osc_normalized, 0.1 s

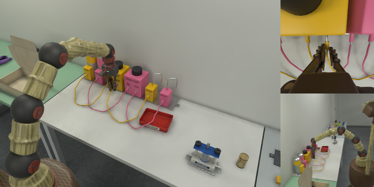R 728 49 68, 8 1 -100, 2 -100 0, 12. Base. Camera -202 -669 954, 68 38 -63, 48 -88 0

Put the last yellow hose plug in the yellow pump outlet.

[0.024, 0.002, 0.002, 0.000, 0.000, 0.000, 1.00, 0.000, 0.000, 0.000]
